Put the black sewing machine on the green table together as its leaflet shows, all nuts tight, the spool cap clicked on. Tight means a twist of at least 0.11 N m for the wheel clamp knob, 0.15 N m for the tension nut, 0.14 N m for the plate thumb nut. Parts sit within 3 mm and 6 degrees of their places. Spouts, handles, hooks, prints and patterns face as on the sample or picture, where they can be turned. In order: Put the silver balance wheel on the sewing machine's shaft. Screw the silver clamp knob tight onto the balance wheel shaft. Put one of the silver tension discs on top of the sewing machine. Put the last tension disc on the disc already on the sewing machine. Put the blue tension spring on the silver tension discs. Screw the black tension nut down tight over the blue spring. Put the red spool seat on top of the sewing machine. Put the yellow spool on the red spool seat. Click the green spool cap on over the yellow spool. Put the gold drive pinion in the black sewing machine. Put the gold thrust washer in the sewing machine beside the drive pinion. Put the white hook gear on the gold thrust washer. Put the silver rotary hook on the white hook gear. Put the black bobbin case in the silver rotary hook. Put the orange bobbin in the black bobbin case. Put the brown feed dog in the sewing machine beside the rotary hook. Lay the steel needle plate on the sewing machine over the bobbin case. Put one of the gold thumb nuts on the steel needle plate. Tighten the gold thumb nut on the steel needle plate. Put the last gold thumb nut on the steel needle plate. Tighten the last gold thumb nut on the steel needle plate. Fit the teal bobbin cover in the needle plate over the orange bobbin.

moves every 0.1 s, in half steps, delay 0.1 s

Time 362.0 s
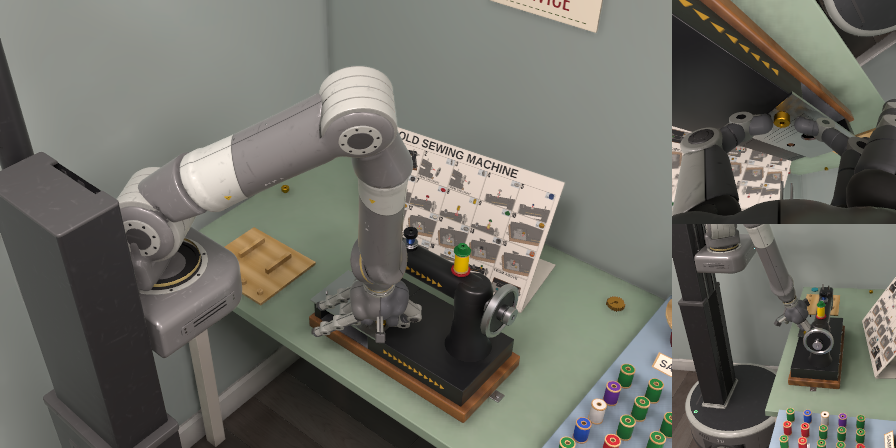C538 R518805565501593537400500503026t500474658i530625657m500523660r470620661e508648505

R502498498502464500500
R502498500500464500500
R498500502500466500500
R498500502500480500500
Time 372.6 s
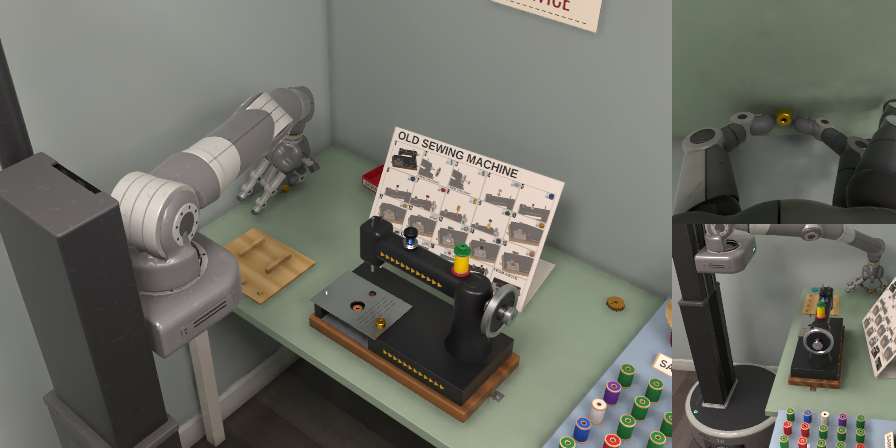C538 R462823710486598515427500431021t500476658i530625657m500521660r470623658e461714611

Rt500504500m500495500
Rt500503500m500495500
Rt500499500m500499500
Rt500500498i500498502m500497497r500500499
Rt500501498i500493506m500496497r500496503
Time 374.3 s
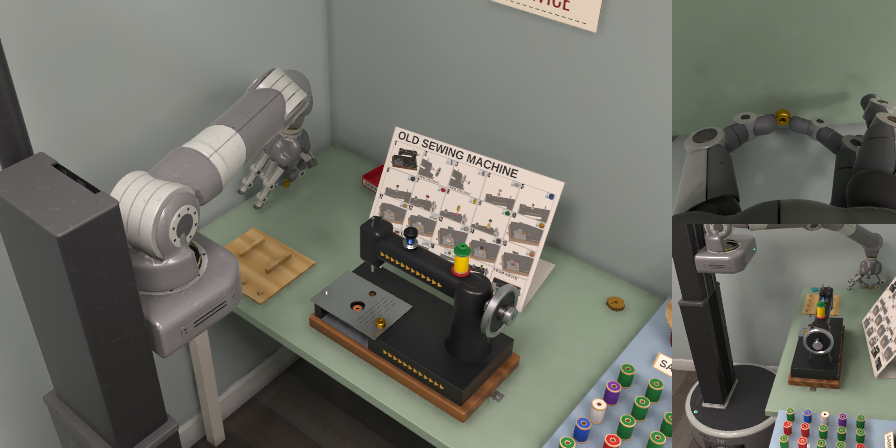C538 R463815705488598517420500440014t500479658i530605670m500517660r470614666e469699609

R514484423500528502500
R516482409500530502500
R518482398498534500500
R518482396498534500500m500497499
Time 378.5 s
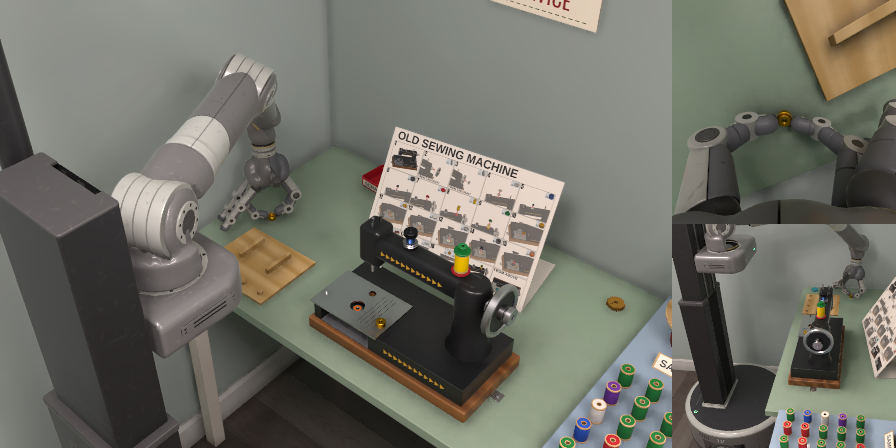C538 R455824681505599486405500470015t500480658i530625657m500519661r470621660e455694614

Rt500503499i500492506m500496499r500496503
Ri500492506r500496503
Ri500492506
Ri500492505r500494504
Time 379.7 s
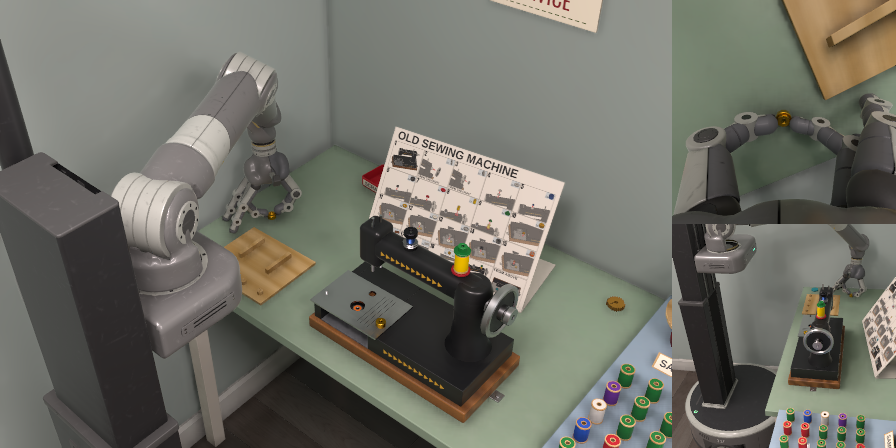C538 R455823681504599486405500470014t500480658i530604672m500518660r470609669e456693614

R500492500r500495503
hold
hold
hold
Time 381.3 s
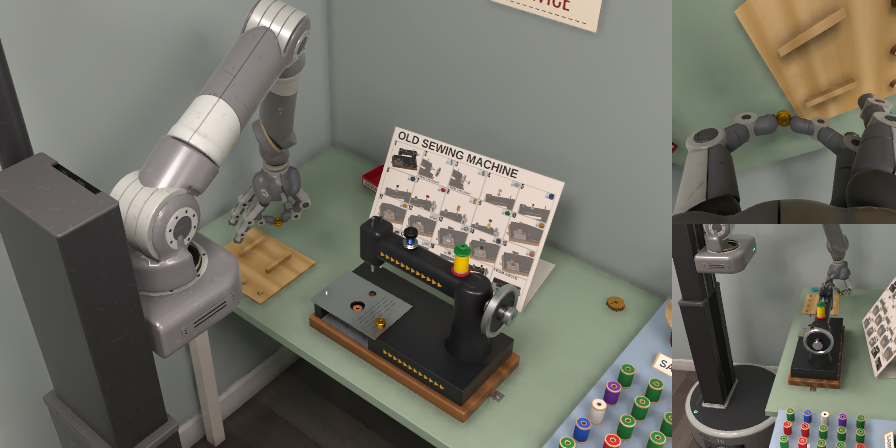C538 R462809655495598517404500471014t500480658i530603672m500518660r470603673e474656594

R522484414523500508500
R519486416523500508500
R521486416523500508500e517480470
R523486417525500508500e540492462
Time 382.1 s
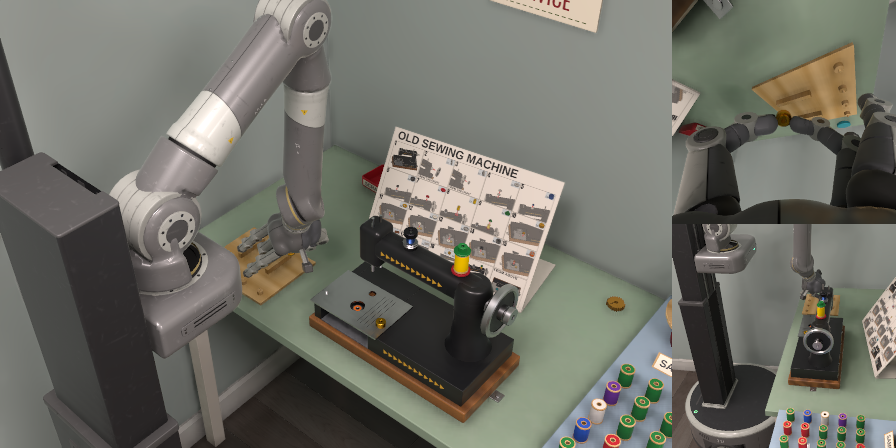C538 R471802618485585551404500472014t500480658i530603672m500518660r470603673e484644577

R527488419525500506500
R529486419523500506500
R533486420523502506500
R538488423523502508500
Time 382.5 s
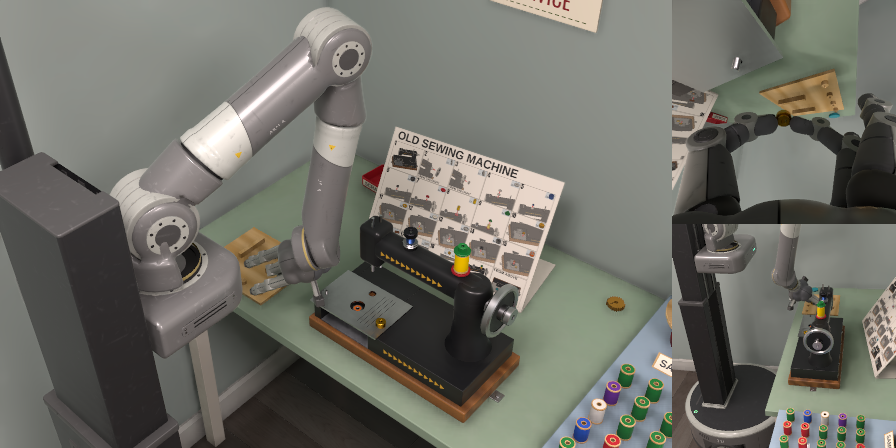C538 R477798600482573566404501473014t500480658i530603672m500518660r470603673e500650561

R548490429521500507500
R553492431521498505500
R557492436521498505500
R560494439519500507500
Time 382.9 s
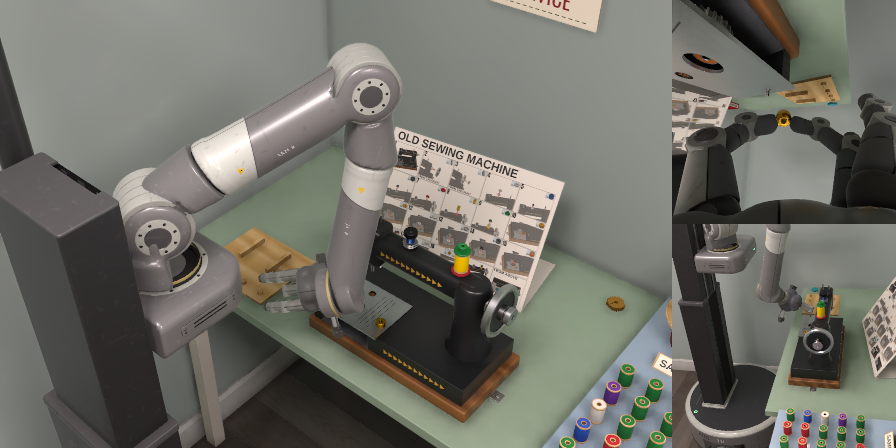C538 R487795584479560577404501473014t500480658i530603672m500518660r470603673e511656542

R564498439519500507500
R564498443519498505500
R563500447519498505500
R560504451517500505500
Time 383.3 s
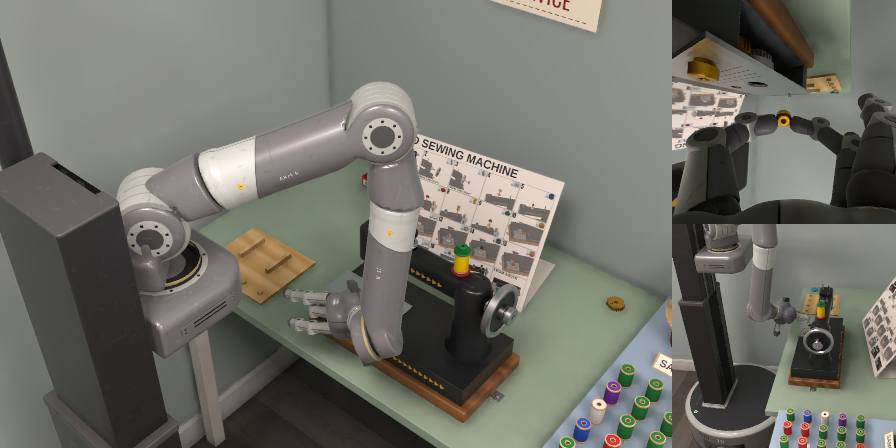C538 R500794571476547585404500472014t500480658i530603672m500518660r470603673e517664526

R556508454517500505500
R551510461515498504500
R547514469514498504500
R542518474512500504500
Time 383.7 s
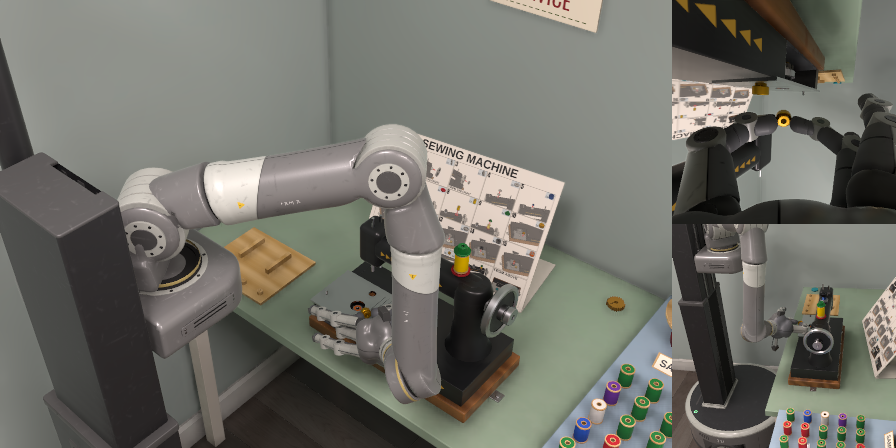C538 R513795560473535590404500471014t500480658i530603672m500518660r470603673e520674513

R536520479512502504500
R531520483510500502500
R526520488508500501500
R522518491506500501500
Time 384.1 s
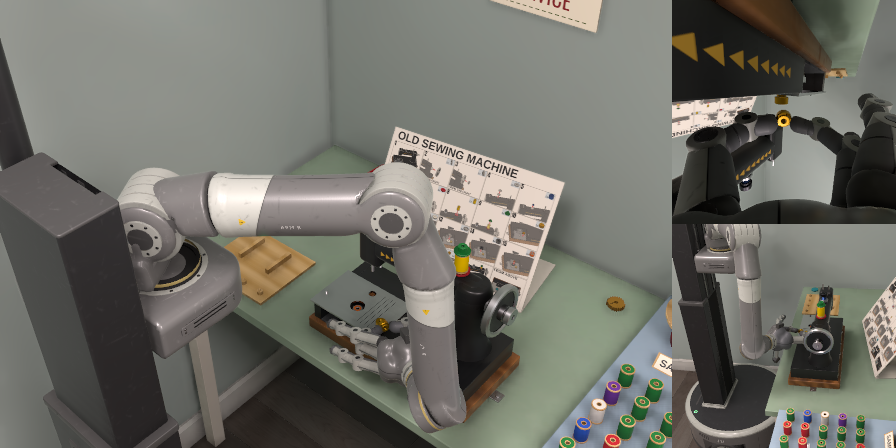C538 R521799555471526592405500470014t500480658i530603672m500518660r470603673e521685505

R517512495504500501500
R513508496504502501500
hold
hold
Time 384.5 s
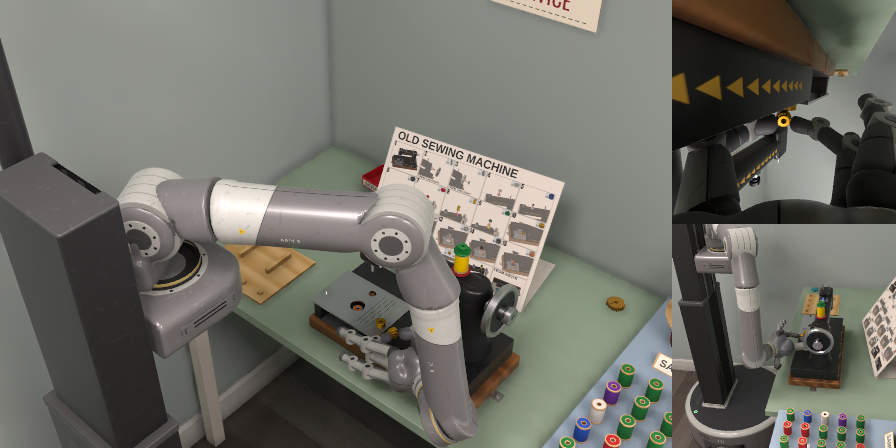C538 R525802554471522593405500470014t500480658i530603672m500518660r470603673e521692501

hold
hold
hold
R502504500t500504498m500496499
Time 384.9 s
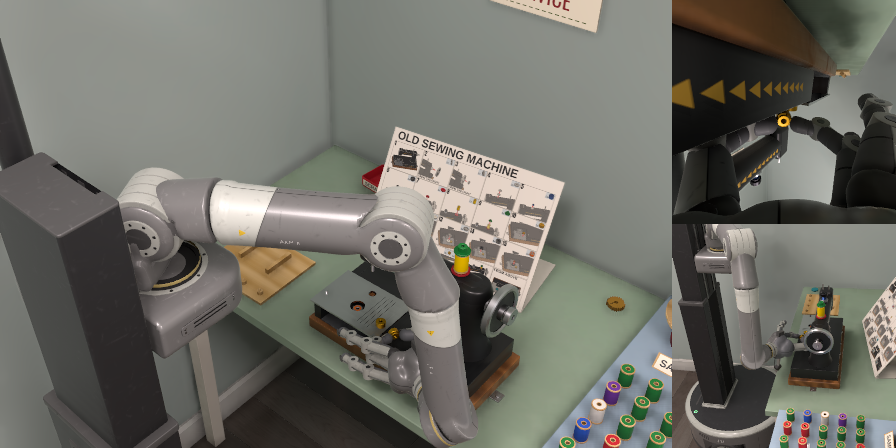C538 R525802554471522593404500471014t500480658i530603672m500518660r470603673e521692501

R502508500
R500510500
R500508500
R500506500
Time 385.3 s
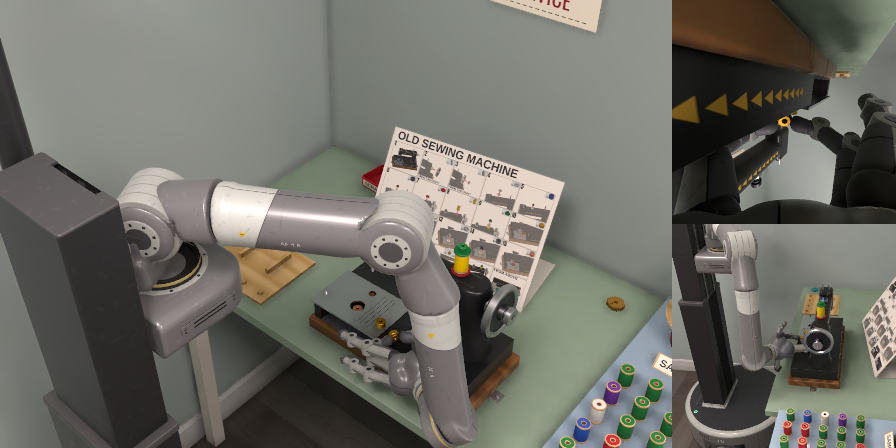C538 R526804554471522593404500470014t500480658i530603672m500518661r470603673e521694501

R500504500
hold
hold
Rt500502499m500496499
Rt500501500m500499500
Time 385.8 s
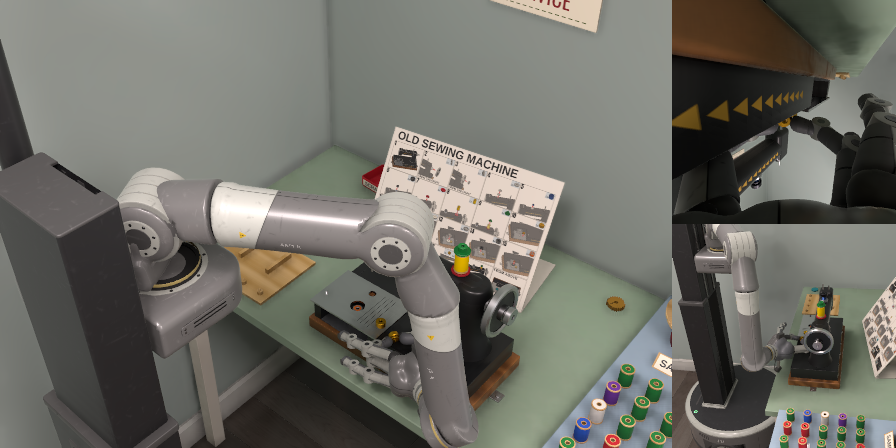C538 R526805554471522593404500471014t500481658i530603672m500518661r470603673e521695501

Rt500499500m500501500
Rt500498500m500502500
Rt500496500m500504500
Rt500491500i500510494m500509499r500510494
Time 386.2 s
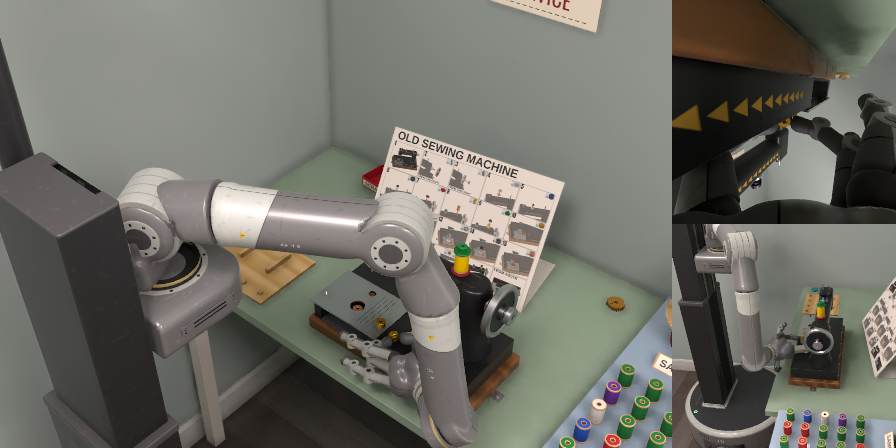C538 R526805554471522593404500471016t500480658i530603672m500519661r470603673e521695501

Ri500514491r500516490
Rt500494500i500516489r500515489
Ri500512491m500502500r500511491
Ri500508494r500507494
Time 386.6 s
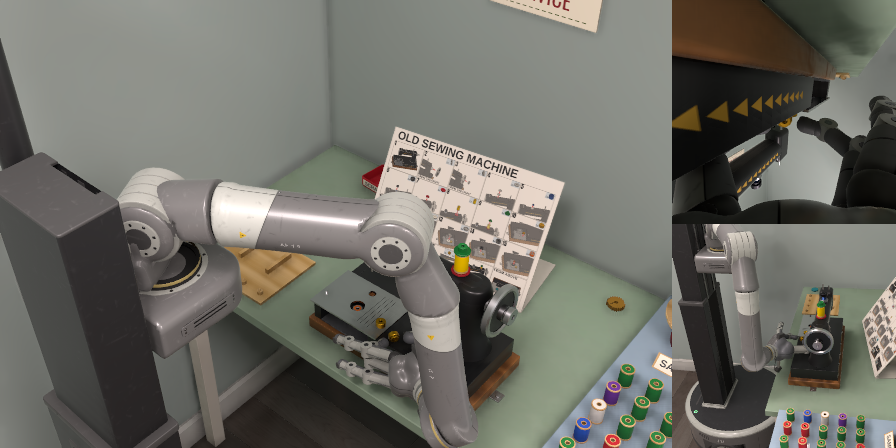C538 R526805554471522593404500471032t500472658i530616664m500527660r470616664e521695501

Ri500504496r500505496
Ri500502498
Rr500501499
Rr500501499
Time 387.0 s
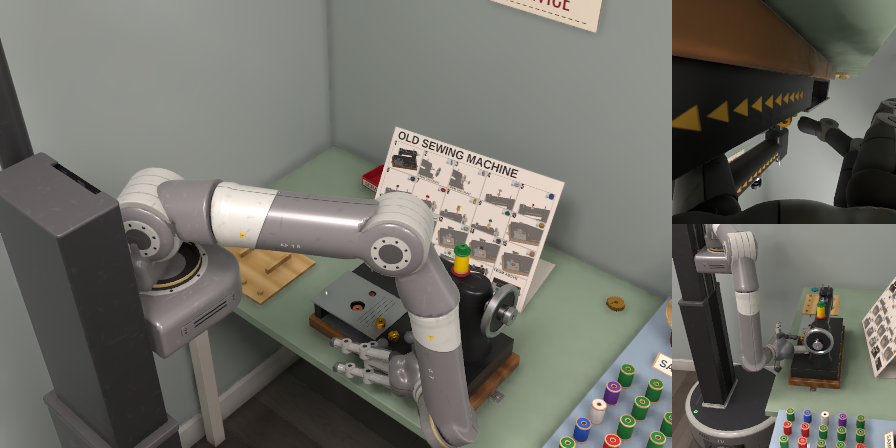C538 R526805554471522593404500471034t500471658i530621660m500527660r470624658e521695501

Ri500503497
hold
R500492500496498499500
R500484502492498497500i500503497
R500486502483500493500
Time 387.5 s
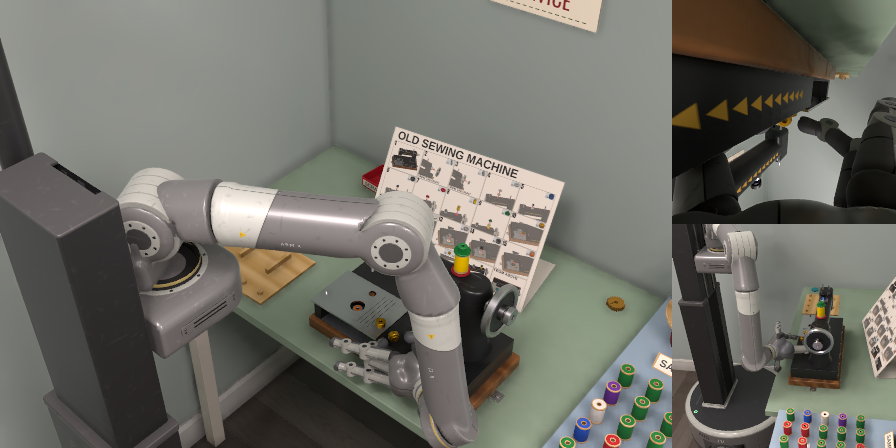C538 R526804554471523593405500470034t500470658i530620661m500527660r470625657e522693502

R497494504475502492500i500503497
R497496504469500491500i500503497
R499496504465500489500i500506494
R499496506465500489500
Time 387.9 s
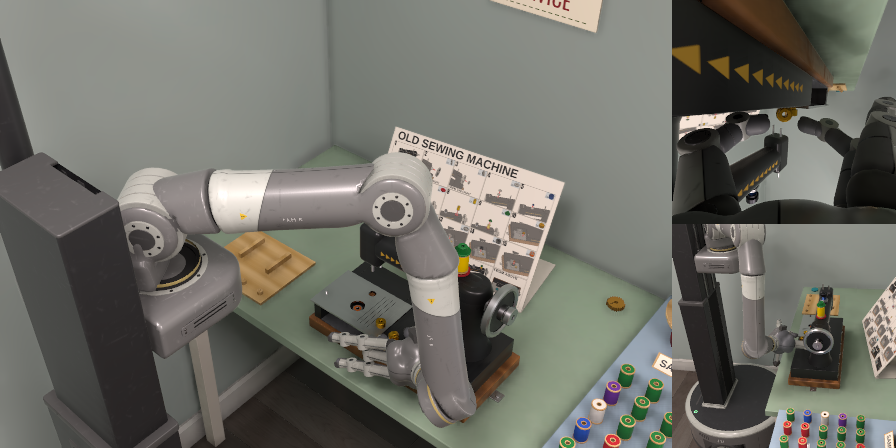C538 R526803554473540587404500471034t500470658i530618663m500527660r470625657e521680511

R497496506465500489500
R497496504463500488500
R499496504463500488500
R499496506463500488500
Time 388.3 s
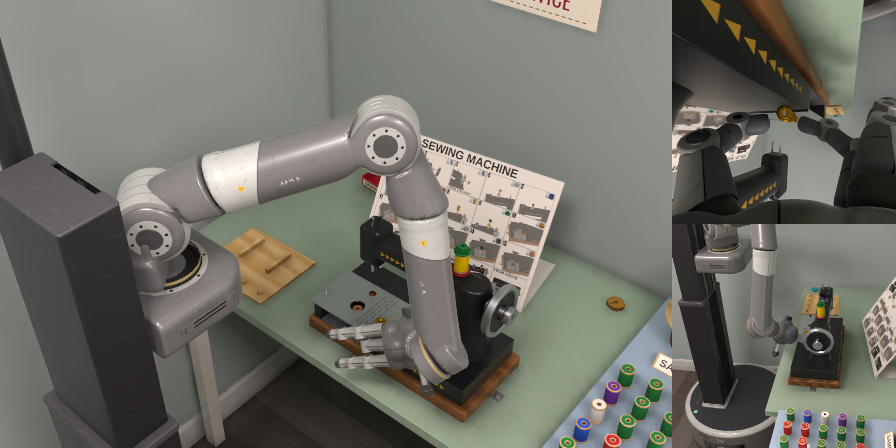C538 R525802554479564573404501471034t500470658i530619662m500527660r470625657e517665528

R499498506463500488500
R497498506465500489500
R497498506465500489500
R497500506463500488500
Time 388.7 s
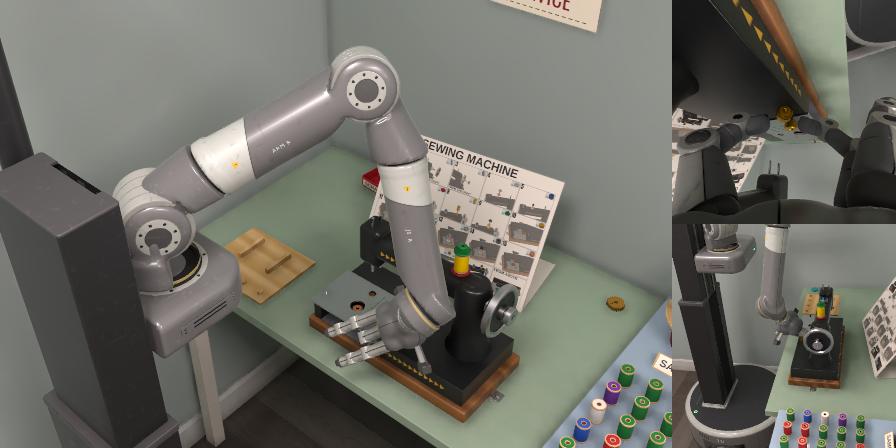C538 R525802555486583554404503471034t500470658i530619662m500527660r470625657e509653545

R499500506465500489500
R499498504469500489500
R499498504473500492500
R499500504477502492500e458492558
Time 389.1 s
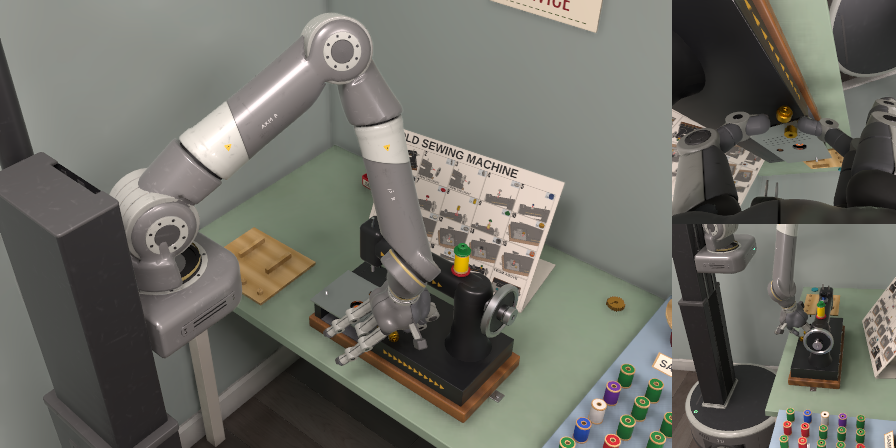C538 R525802555494595531405504470034t500470658i530619662m500527660r470625657e498647560

R497502504481500493500
R498502502485500496500
R500500500488500496500
hold
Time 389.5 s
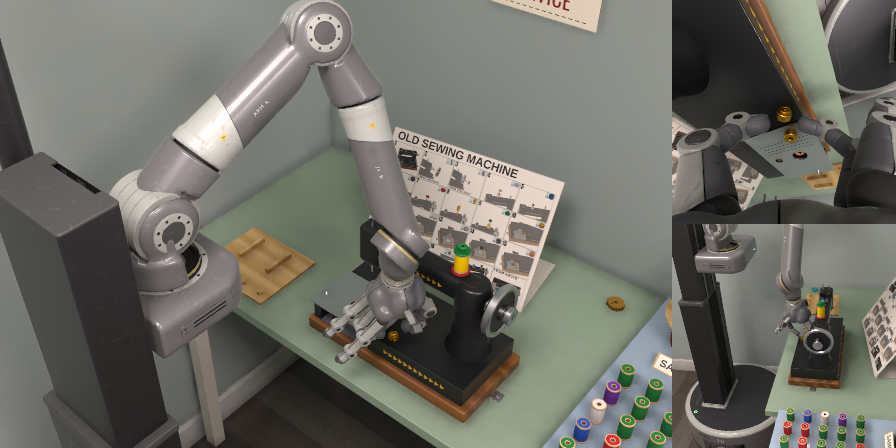C538 R525802556499599517405504470034t500470658i530619662m500527660r470625657e491645570

hold
hold
hold
hold
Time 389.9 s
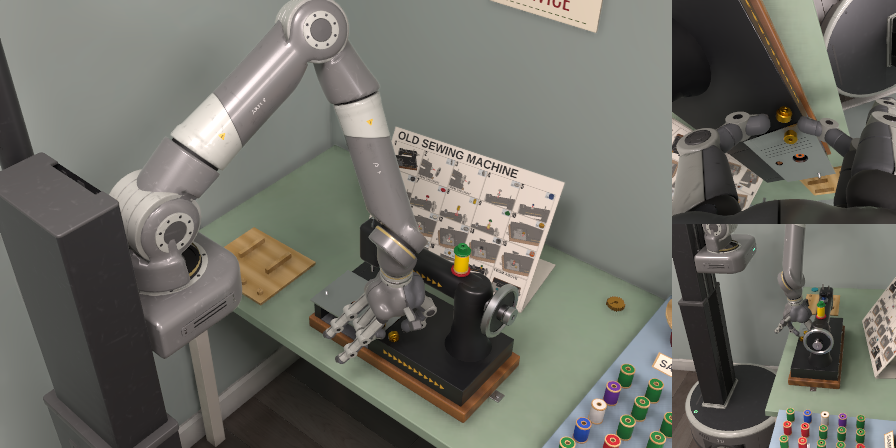C538 R525802556500599515405504470034t500470658i530619662m500527660r470625657e490645571

R500502502500506500500
R500506502500512500500
R500508500500516500500
R500508500500514500500
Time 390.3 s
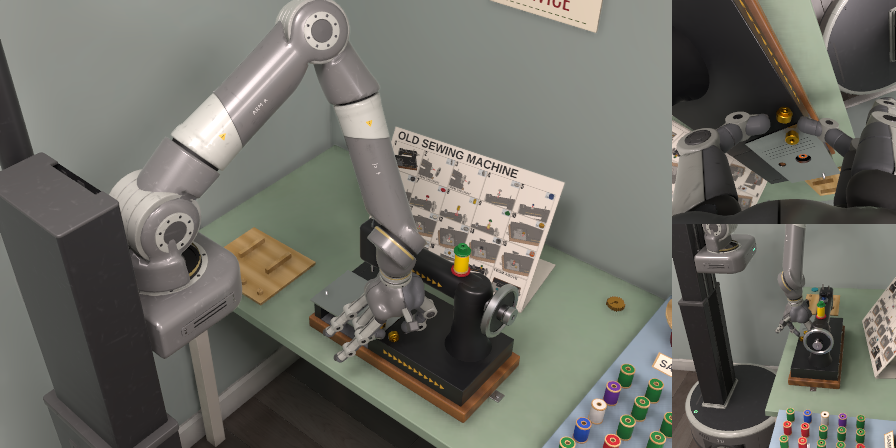C538 R525803556500599515403504476034t500470658i530619662m500527660r470625657e490646571

R500512500500510500500
R500514500
R500510500500502500500
hold
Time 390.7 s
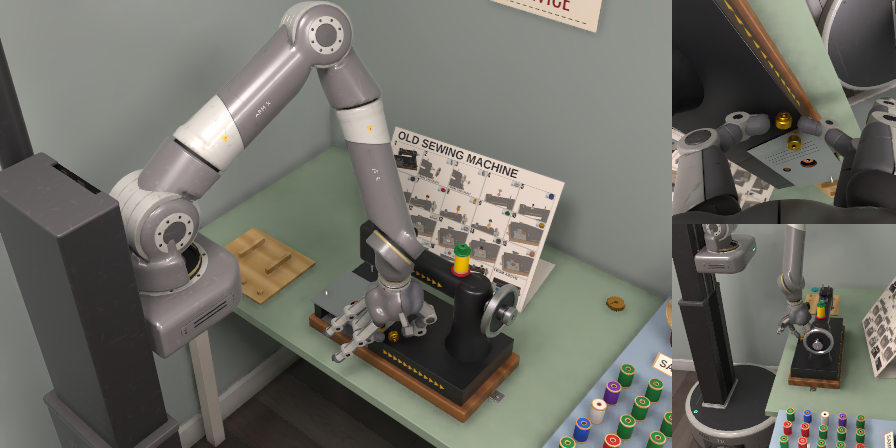C538 R525806556501599514402504482034t500470658i530619662m500527660r470625657e492647572

hold
hold
Rt500505500m500495500
hold
Rm500495500
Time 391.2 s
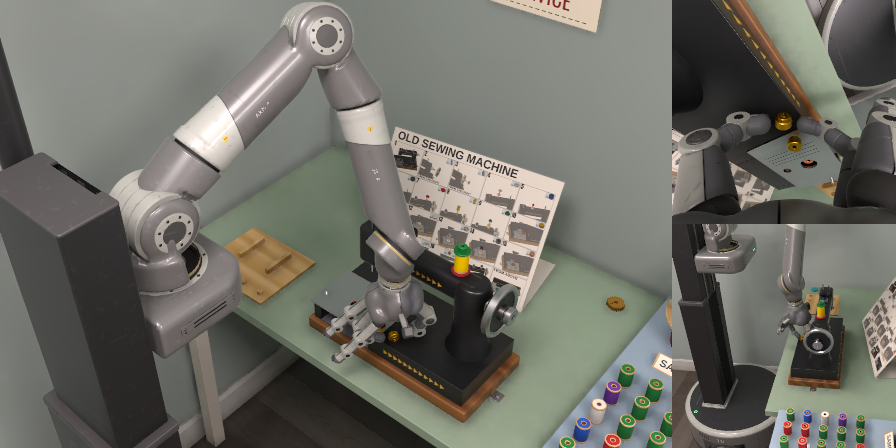C538 R525806556501599514402504482029t500473658i530619662m500525660r470625657e492648572

Rt500503500m500495500
Rm500495500
Rt500503500m500495500
Rt500504500m500495500
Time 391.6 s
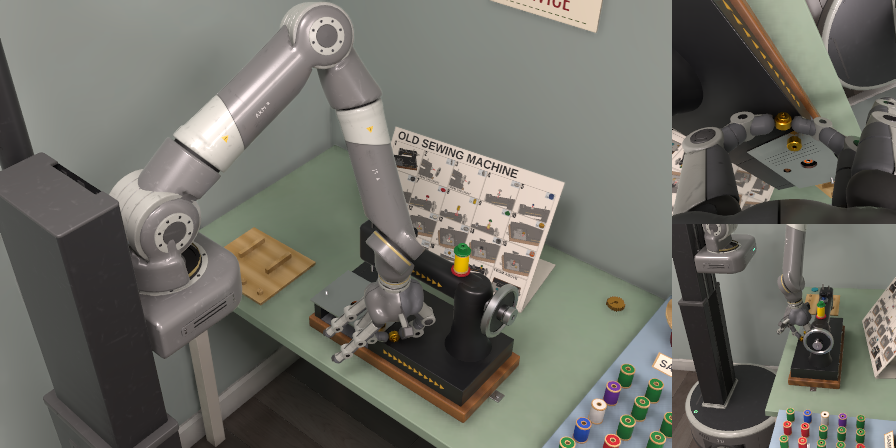C538 R525806556501599514402504482020t500476658i530619662m500519660r470625657e492648572

Rt500500499m500498499
Rt500501498i500503497m500496497r500495504
Ri500499501r500493506
Rt500504499i500496503m500495498r500493506
Ri500496503r500492506
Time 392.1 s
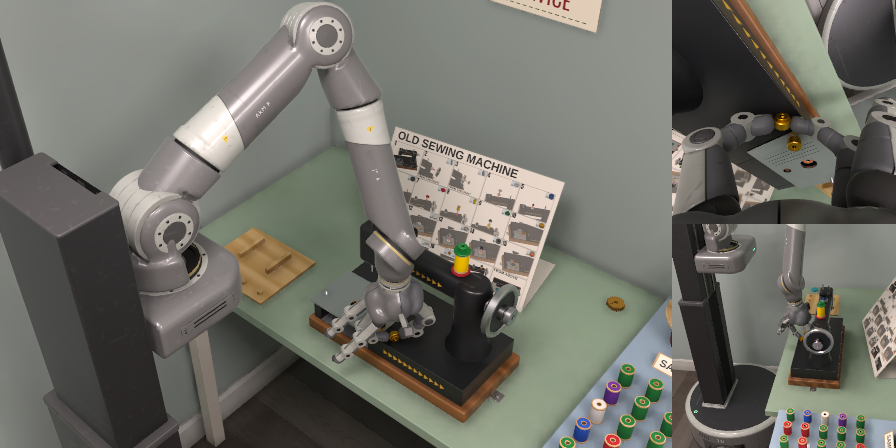C538 R525806556501599514402504482018t500476657i530617664m500517659r470621660e492648572

Ri500496503r500492506
Rt500503499i500495503r500492505
Rr500492505
R500496500i500497502r500492505
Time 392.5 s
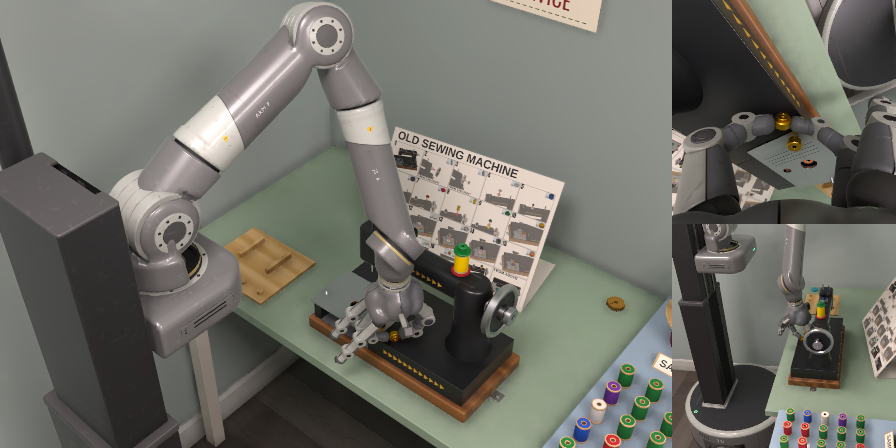C538 R525806556501599514402504482017t500477658i530612668m500518660r470611667e492648572

R500492500i500495503r500492505
R500490500
R500490500504500501500
R500492500508500501500i500497502r500498501
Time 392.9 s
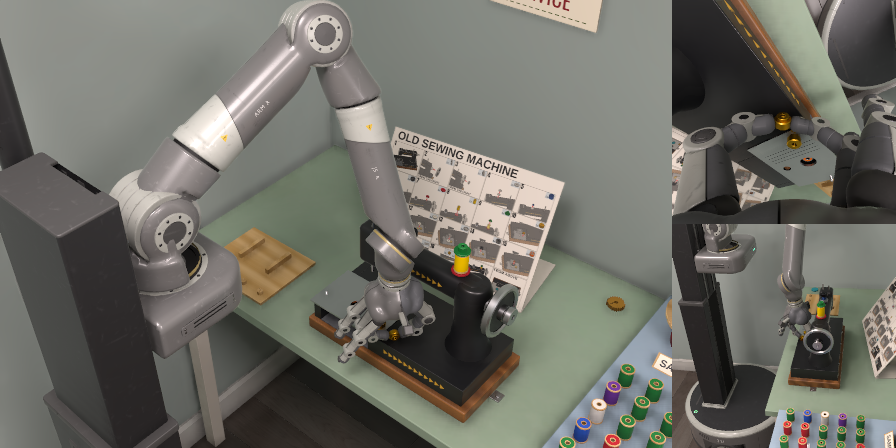C538 R525805556501599514402504482017t500477658i530606671m500518660r470602673e491647571

R502496498512500504500
R502498498515500504500
R500498498521498505500
R501498496527498506500
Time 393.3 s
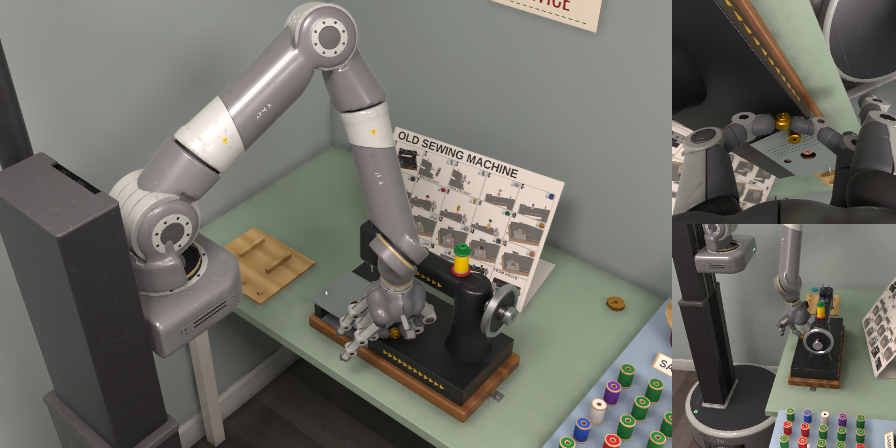C538 R525803556499597523402503482017t500477658i530603673m500518660r470600674e494646566

R503498496531500507500
R503498496533500507500
R503498496535498508500
R501498496537498508500
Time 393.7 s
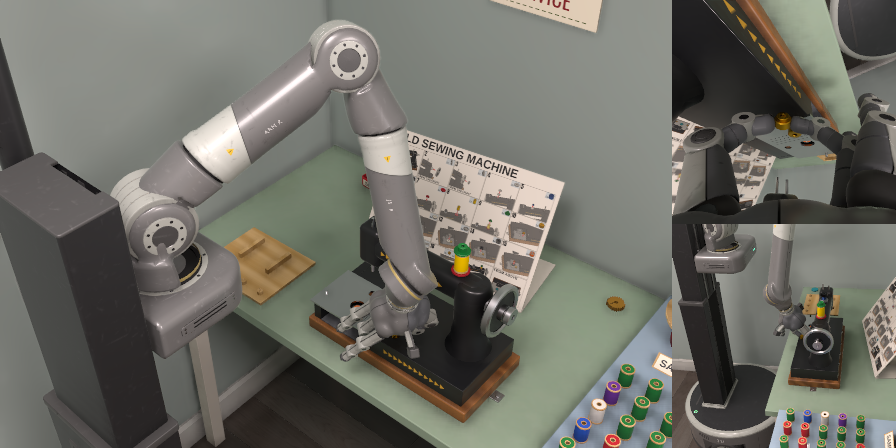C538 R526803556494590543402502482017t500477658i530603673m500518660r470600674e504649553

R503498496537498508500
R503500496535498508500
R501502496535498508500
R501502496537498508500
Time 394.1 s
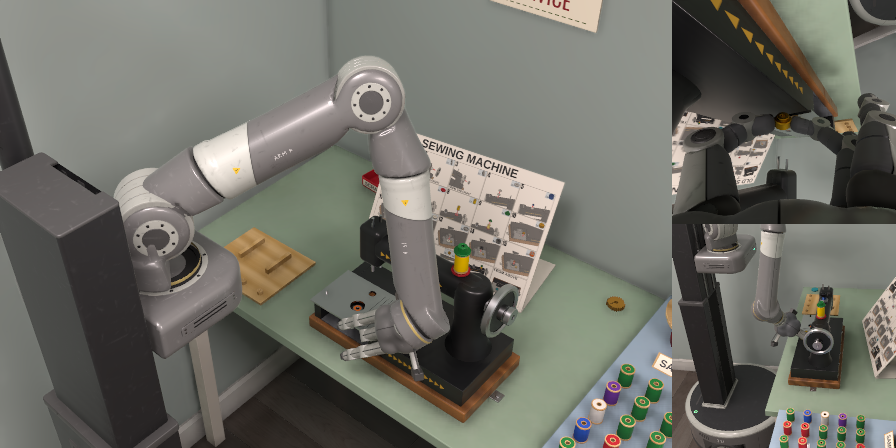C538 R526802556488575565402501481017t500477658i530603673m500518660r470600674e513658536

R503502496535498508500
R503502496533498507500
R500502498533500509500
R501502496531500507500
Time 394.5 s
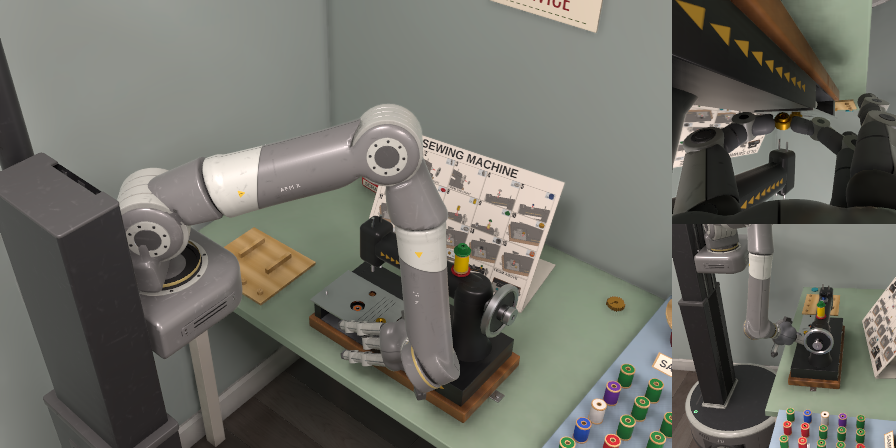C538 R526802556483554582402501480017t500477658i530603673m500518660r470600674e519670520

R501502496528498504500
R500502498523498506500
R500502498521500505500
R500502498518500503500
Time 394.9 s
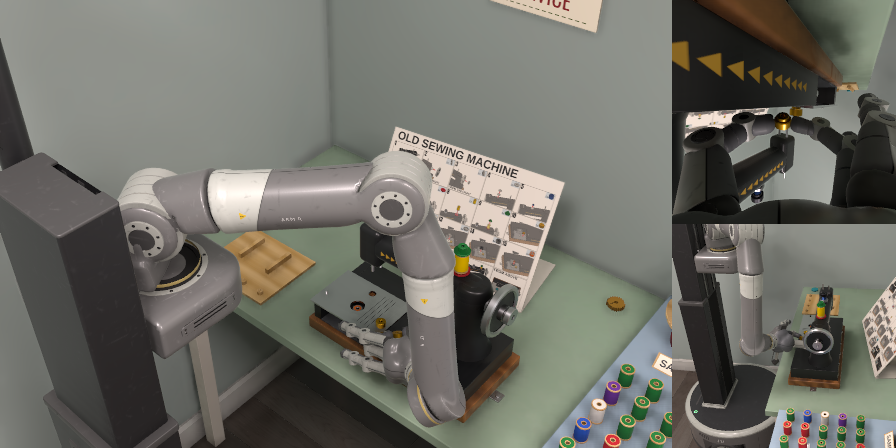C538 R526802555480535592402500479017t500477658i530603673m500518660r470600674e521682508

R500502498516500502500
R500502500512500504500
R502502500508500501500
R502500500506500501500
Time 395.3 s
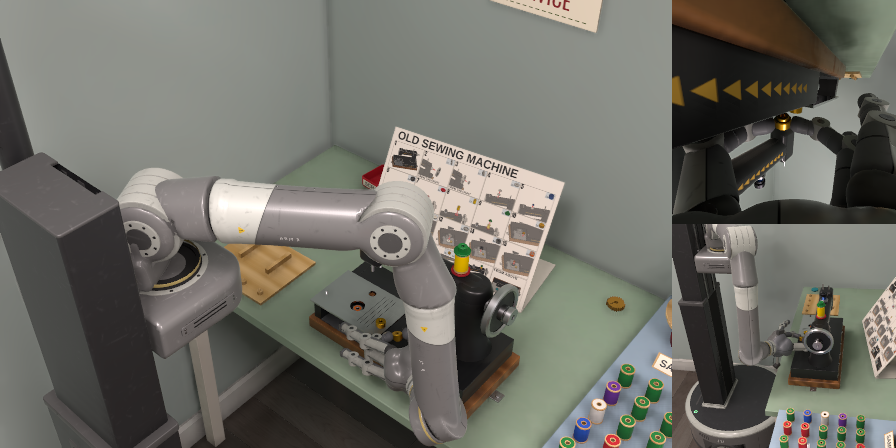C538 R526802555479523595402500478017t500477658i530603673m500518660r470600674e521690501

R500500500
hold
hold
R498504500
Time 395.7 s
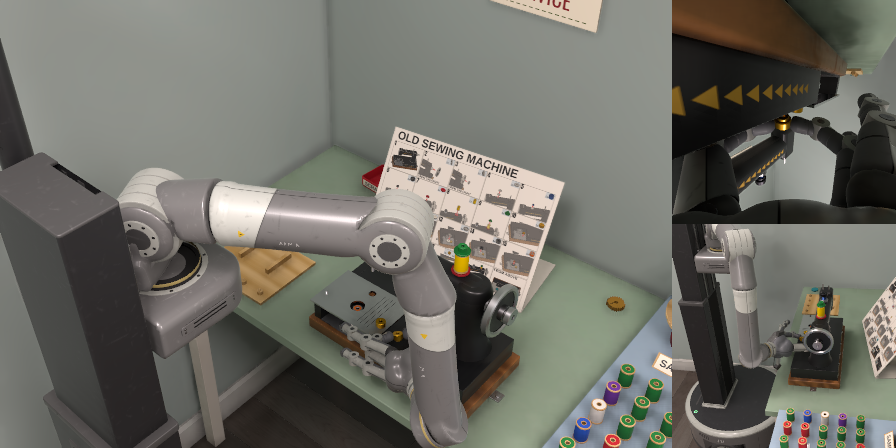C538 R526803555479521596402500478017t500477658i530603673m500518660r470600674e521692500

R496508497
R498508498
R500506498
R500504500
